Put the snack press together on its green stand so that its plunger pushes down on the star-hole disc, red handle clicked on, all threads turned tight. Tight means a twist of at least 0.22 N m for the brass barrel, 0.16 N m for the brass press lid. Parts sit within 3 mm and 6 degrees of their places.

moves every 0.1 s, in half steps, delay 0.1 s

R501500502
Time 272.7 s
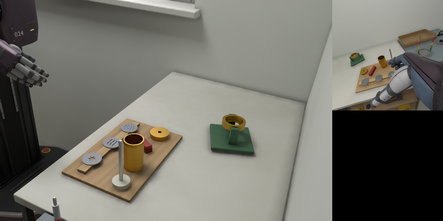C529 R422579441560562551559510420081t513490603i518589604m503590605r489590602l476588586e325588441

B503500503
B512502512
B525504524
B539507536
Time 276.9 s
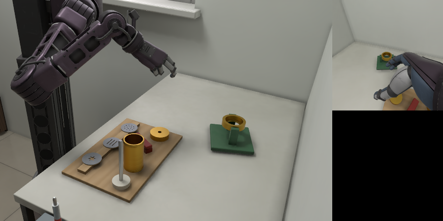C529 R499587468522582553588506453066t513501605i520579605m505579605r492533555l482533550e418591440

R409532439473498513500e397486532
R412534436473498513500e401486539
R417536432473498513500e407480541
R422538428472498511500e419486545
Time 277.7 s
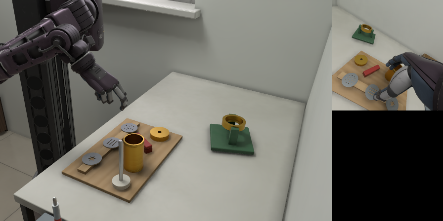C529 R466602439509597521589502454067t513500605i520580605m505579605r492533556l482533550e384588454

R454550428475500512500
R466550440478500509500
R476548456481500507500e496522517
R487542473485500506500e500524515
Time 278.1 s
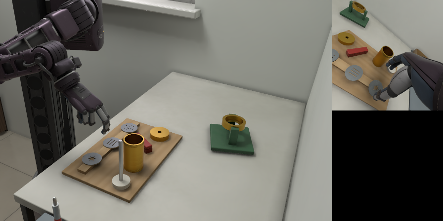C529 R458612425502600506589501454067t513500605i520580605m505579605r492533556l482533550e379590459

R497532486489500504500
R500516496
hold
hold
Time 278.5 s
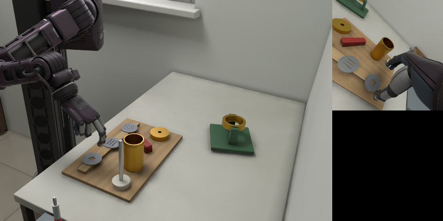C529 R456617422500600500589500454067t513500605i520580605m505579605r492533556l482533550e379593461

hold
hold
hold
R504498505
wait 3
R504518499
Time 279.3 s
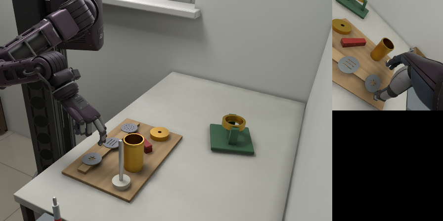C529 R457617422500600500589500454067t513500605i520580605m505579605r492533556l482533550e379593461

R506538498
R505550496
R506548498
R504544499
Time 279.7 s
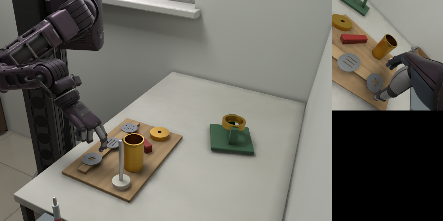C529 R457623421500600500589500454067t513500605i520580605m505579605r492533556l482533550e380595462

R503538501
R501532502
R501528502e507526512
R501522502e511530513
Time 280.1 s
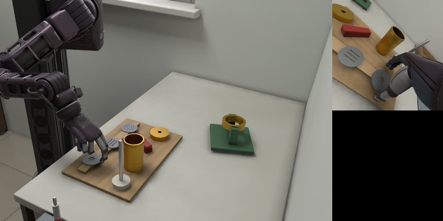C529 R457631421500600500589500454067t513500605i520580605m505579605r492533556l482533550e380599464

R501516504e511528513
R503508503e509514505
R503502501
hold
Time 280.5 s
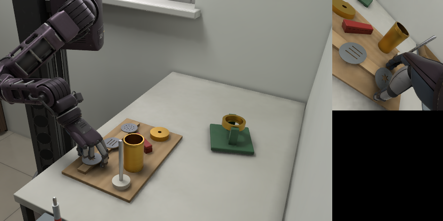C529 R457635421500600500589500454067t513500605i520580605m505579605r492533556l482533550e382604467

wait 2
Rt500503500i500495500m500495500
hold
Rm500495500
Rt500503500i500495500m500495500
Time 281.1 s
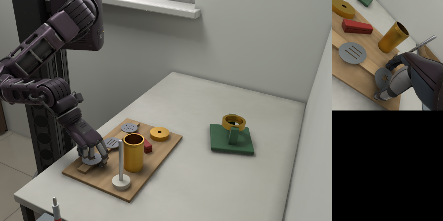C529 R457635421500600500589500454062t513502605i520576605m505576605r492533556l482533550e382604467

Ri500495500m500495500
Rt500503500i500495500m500495500
Rt500503500i500495500m500495500
Ri500495500m500495500
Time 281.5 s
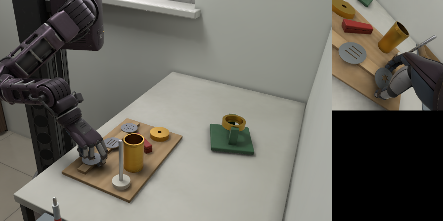C529 R457635421500600500589500454053t513505605i520570605m505570605r492533556l482533550e382604467

Rt500503500i500495500m500495500
Rt500500499i501500500m500499500
Rt500506500i500499500m500498499r500501499l500500499
Rr500500497l500500498
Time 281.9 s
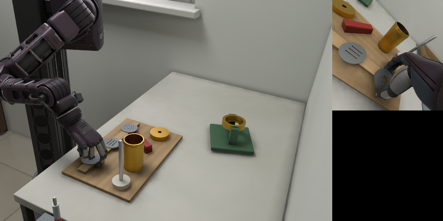C529 R457635421500600500589500454050t513505605i520567606m505567606r492533556l482533550e382604467

R501496502t500508500i499496500m500496499l501500498
R501490502l501500498
R501484502t500506500r500500498l501500498
R503482501r500500498l500500498
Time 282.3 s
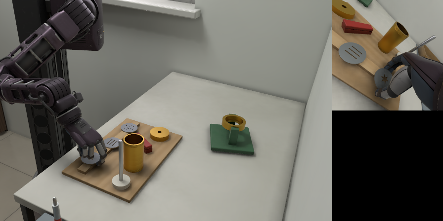C529 R457634421500600500589500454049t513506605i520567606m505567605r492533553l482533548e382603467

R503484503
hold
Rr500501499l500501499
hold
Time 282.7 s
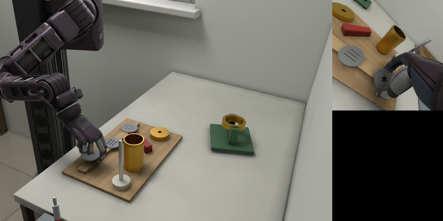C529 R457631421500600500589500454049t513506605i520567606m505567605r492533551l482533546e382602466

hold
R503472501500496500500
R508444503500490500500
R523418508500484500500
R541408516500480500500r500501499e518444443
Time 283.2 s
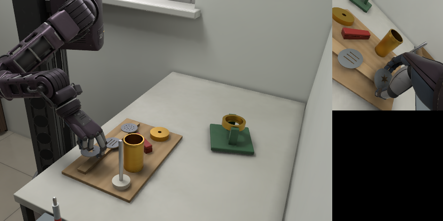C529 R458626421500600500590500457049t513506605i520567606m505567605r492534550l482534545e382600464

R567408523500478500500e530432430
R585422531500478500500e551440428
R601442537500476500500e570454431
R608456539500476500500e582462435
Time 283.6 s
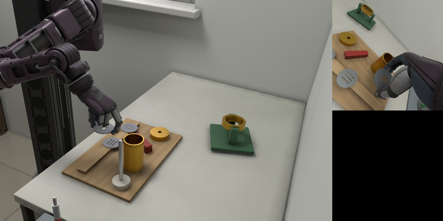C529 R469610425500600500595500470049t513506605i520567606m505567605r492535550l482534545e388589452

R615472540500476500500e593472442
R618482542500478500500e598472448
R618490542500478500500e596460455
R616496542499478498500e595450462
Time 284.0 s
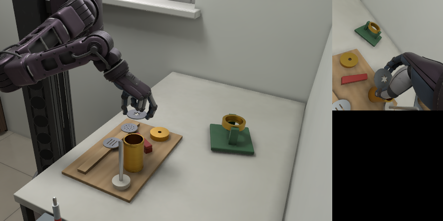C529 R490603433500600500599500485049t513506605i520567606m505567605r492535550l482534545e405582440

R616504542499476498500e600454471
R618508542501476497500e603450478
R618512542501476497500e606436486
R615514540499478498500
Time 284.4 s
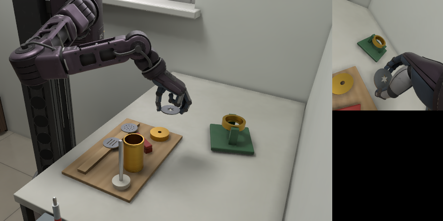C529 R513604441499600500600501501049t513506605i520567606m505567605r492535550l482534545e425573434

R613518541499478498500
R613520541499478498500e625404523
R612524539500476500500e632412540
R608524534499478498500e628434552
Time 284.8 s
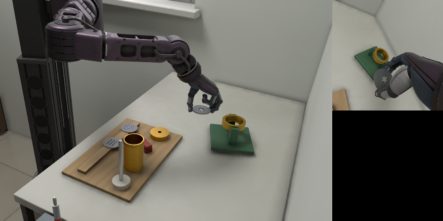C529 R535607449499600500599501517049t513506605i520567606m505567605r492535550l482534545e447555435

R597524533501480497500e616468555
R584522527500484496500e595494550
R565518522499488498500e571506543
R545512516499492498500e554510532
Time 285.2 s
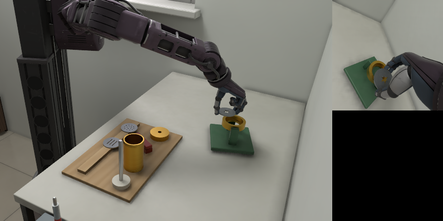C529 R554612455499600500595501530049t513506605i520567606m505567605r492535550l482534545e470546446

R523506510e529506519
R509502505499498498500
hold
hold
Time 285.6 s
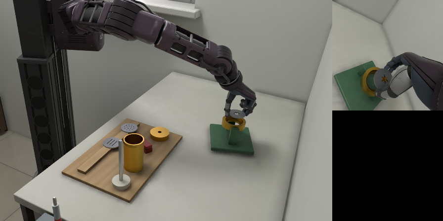C529 R561614457500600500594500534049t513506605i520567606m505567605r492535550l482534545e477548450

R496498501
hold
R497502503502500499500
R497510510504500499500e503502501
R496518512506500500500e506502504
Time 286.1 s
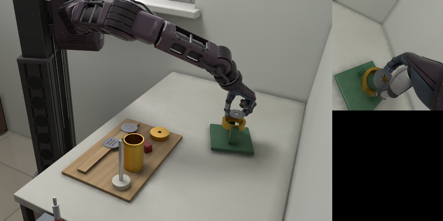C529 R561614458500600501594500534049t513506605i520567606m505567605r492535550l482534545e477548450

R497520510e509500507
R498518505e507502506
R497512503502500499500e509500505
R496508501
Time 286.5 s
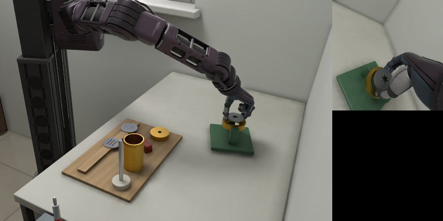C529 R561618459500600503594499534049t513506605i520567606m505567605r492535550l482534545e478548451

R498502501
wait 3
Rt500505500i500498500m500498500
Rt500502500i500499500m500499500
Rt500499500i500501500m500501500
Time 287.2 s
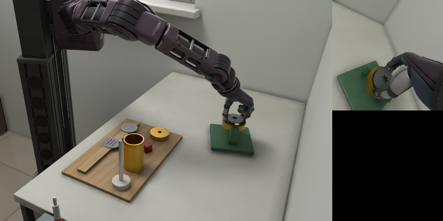C529 R560619459500600504594499534049t513506605i520567606m505567605r492535550l482534545e479548452

Rt500497500i500503500m500503500
Rt500495500i500506500m500506500
Rt500489500i500513500m500515500r500500502l500500501
Rt500492500m500516500r500500503l500500502
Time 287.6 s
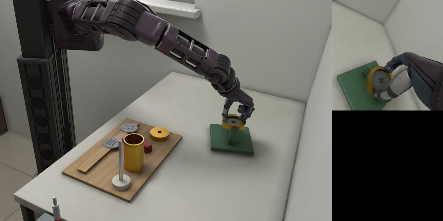C529 R560619459500600504594498534054t513503605i520570606m505569605r492535550l482534545e479548452

Rl500500503
Rt500503500m500502500r500500503
Rm500497500
Rl500500501
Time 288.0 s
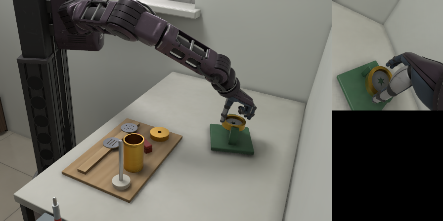C529 R560619459500600504594499534072t513497605i520581606m505582605r492535554l482534548e479548452

Rr500500501
R497496503r500499501
R493482503r500499501l501499501
R482466503500498500500
R453462501498496501500
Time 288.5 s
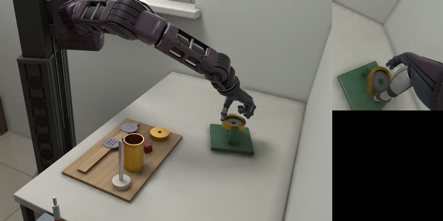C529 R560617459500600504594498534070t513498605i520581606m505581605r492534555l482533549e478547451

R422466499498492501500
R396476492498490501500e407466455
R387482487500490500500e398478454
R386486479498490501500
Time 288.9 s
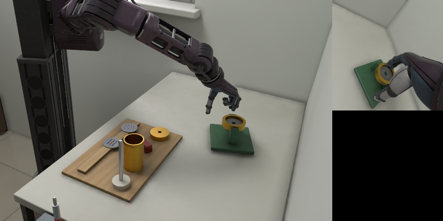C529 R545611457500600503592499539070t513498605i520581606m505581605r492534555l482533550e466540445

R388488473498490501500
R392492467498490501500e391516468
R399496463499490503500e402508481
R402496455499490503500e413496492
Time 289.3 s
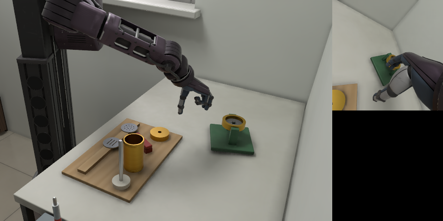C529 R524609451501600502590498544070t513498605i520581606m505581605r492534555l482533550e445540437

R401496447499490503500e420486499
R402496438498490501500
R406494432498490501500
R412494425498490501500e437506504
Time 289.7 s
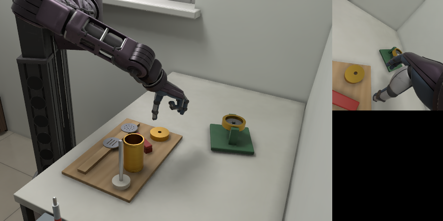C529 R506609441501600501587498550070t513498605i520581606m505581605r492534555l482533550e429538437

R418496423497490503500e444520501
R430498427497492503500e456528498
R444500434499494503500e471526498
R460500447498494501500
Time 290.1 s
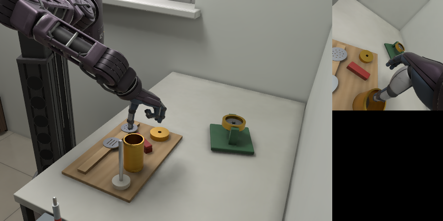C529 R491608426500600501583499555070t513498605i520581606m505581605r492534555l482533550e417541437

R473498459
R484498476
hold
hold
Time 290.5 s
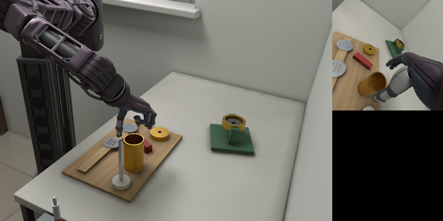C529 R486608419500600500582500557070t513498605i520581606m505581605r492534555l482533550e415543437

hold
R503514501
R503528501
R503536501
R501534502
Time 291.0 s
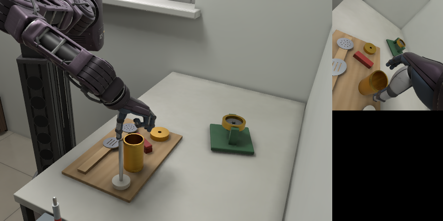C529 R486611419500600500582500557070t513498605i520581606m505581605r492534555l482533550e416545436

R499530503
R499524503
R501518502
R503512501
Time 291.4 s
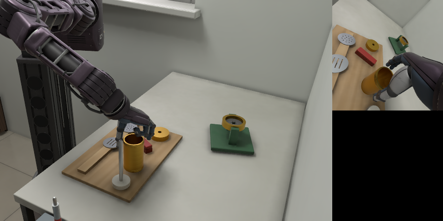C529 R486617419500600500582500557070t513498605i520581606m505581605r492534555l482533550e417547436

R501508502
hold
hold
hold
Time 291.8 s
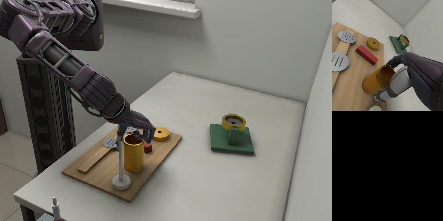C529 R486619419500600500582500557070t513498605i520581606m505581605r492534555l482533550e417548435

hold
hold
hold
R499498503
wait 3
Rt500504500i500497500m500495500
hold
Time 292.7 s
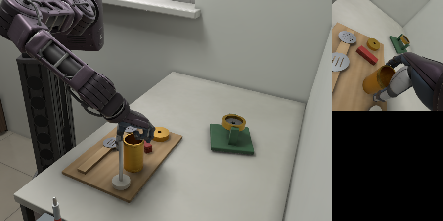C529 R486619419500600500582500557070t513498605i520581606m505581605r492534555l482533550e417547435

Rm500495500
R501500502t500503500i500497500m500495500
Rt500503500m500495500
Rt500503500i500497500m500495500
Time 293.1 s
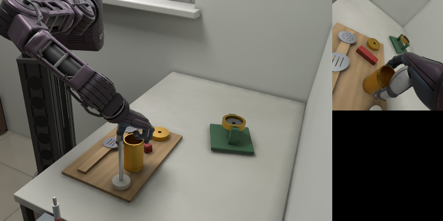C529 R486619419500600500582500557060t513503605i520577606m505574605r492534555l482533550e417547435

Rt500503500i500497500m500495500
Rt500503500m500495500
Rt500503500i500497500m501500500
Rt500503500m500501500
Rt500503500i500497500
Rt500499500i500497500
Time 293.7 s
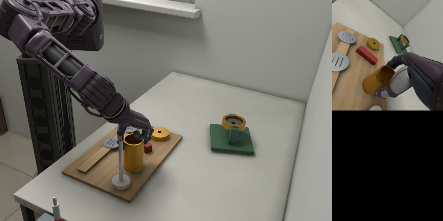C529 R486619419500600500582500557052t513507605i520572606m505571605r492534555l482533550e417548435

Ri500497500
Ri500501500
Rt500506500i500499500m500497500
Rt500512499i500496499m500494499r500500498l500500498
R501496502t501516498i500494499m500492498
R503480503500498500500r500500497
R509462505t500516498i499492499m500491498l501500498
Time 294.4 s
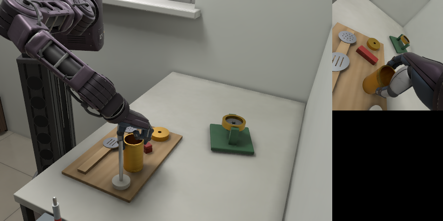C529 R486619419500600500582500557048t513509605i520570605m505570605r492534553l482533548e417547435

R528446517500496500500m500490498r500500498
R551440531500494500500r500500498l500500498
R575444543500492500500r500500498l500500498
R591452550500490500500
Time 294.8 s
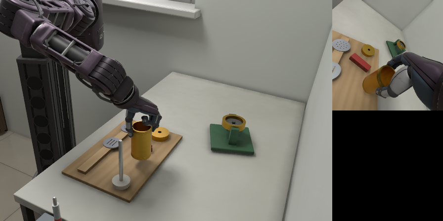C529 R492609422500600500580500560048t513509605i520569605m505569605r492534551l483533546e418546436

R599462553500490500500t501516498r500500498l500501498
R601466555500490500500
R599470555500490500500
R602472556499490498500r499501499l500501499
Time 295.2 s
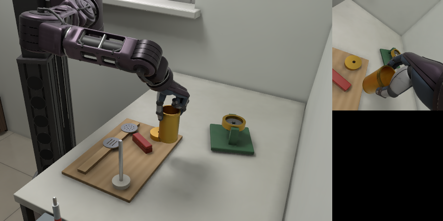C529 R511602432499600500576501565047t513509605i520569605m505569605r492534549l482534544e430553433

R602476556501492497500
R602478556501492497500e615562525
R603482558500490500500e612520533
R603482558497490499500r500501499e612490537
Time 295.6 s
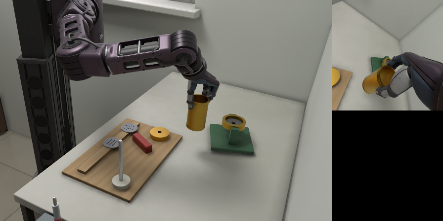C529 R530598443500600501572500569047t513509605i520569605m505569605r491535548l482535543e450569436

R600484557497490499500e606480544
R594488553499490498500e597476550
R584496549499492498500e589476551
R570500541499494498500e571480549
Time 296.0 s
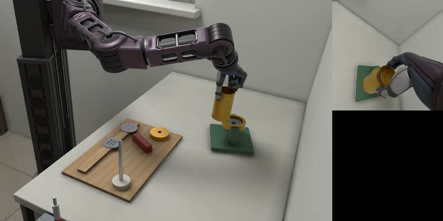C529 R550596453499600500567501574047t513509605i520569605m505569605r491535547l482535543e471567444

R550506529499496498500e552484540
R533510519499496498500e538488530
R515508511e521494515
Re506496504
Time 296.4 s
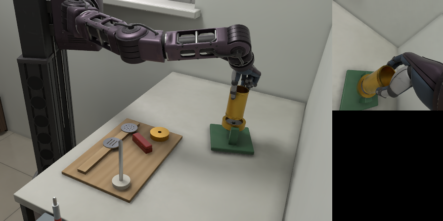C529 R560598459499600500564500576047t513509605i520569605m505569605r491535547l482535543e482563453

hold
hold
hold
hold
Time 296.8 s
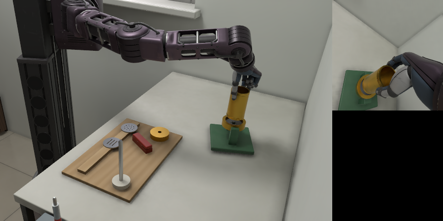C529 R560598459500600500564500576047t513509605i520569605m505569605r491535547l482535543e483563454

hold
R496496501
hold
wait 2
R496504501
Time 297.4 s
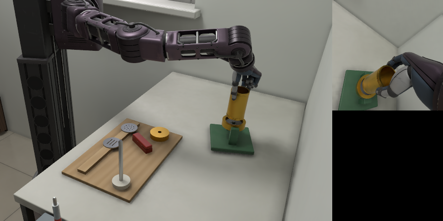C529 R560598459500600500564500576047t513509605i520569605m505569605r491535547l482535543e483563453

R496510500
R496514500
R496514501e499500496
R497512503e495500498
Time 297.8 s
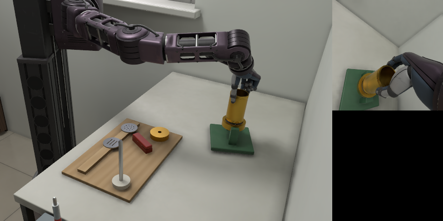C529 R560601458500600500564500576047t513509605i520569605m505569605r491535547l482535543e483564453

R497508503e499498498
hold
hold
hold
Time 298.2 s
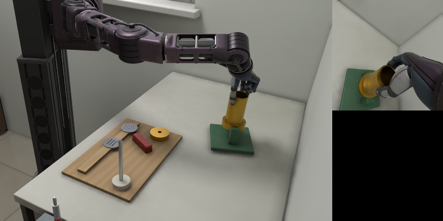C529 R559602459500600500564500576047t513509605i520569605m505569605r491535547l482535543e482563453

R498498501
R498494501
R499492503
R500492504
hold
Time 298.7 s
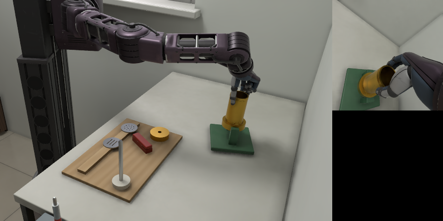C529 R560602458500600500564500576047t513509605i520569605m505569605r491535547l482535543e482563453

hold
hold
hold
R498496501
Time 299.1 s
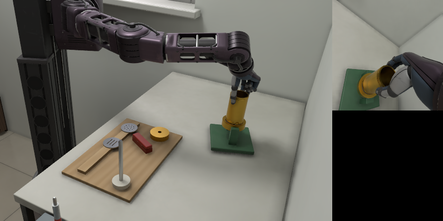C529 R560602459500600500564500576047t513509605i520569605m505569605r491535547l482535543e483563453

R498500501
R496502501
R496504501
R496504501
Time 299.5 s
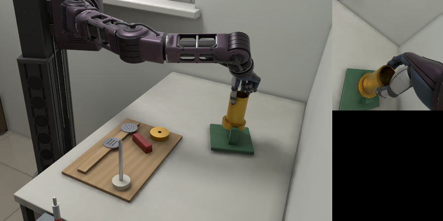C529 R560602458500600500564500576047t513509605i520569605m505569605r491535547l482535543e483563453

hold
hold
hold
hold
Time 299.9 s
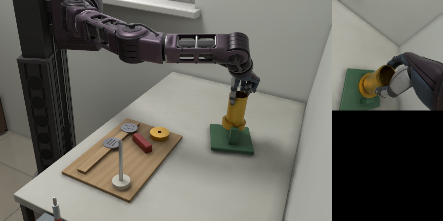C529 R560602459500600500564500576047t514509605i520569605m505569605r491535547l482535543e482563453

R497498503t499516498i500493500r500501499
hold
R497498503
hold
hold
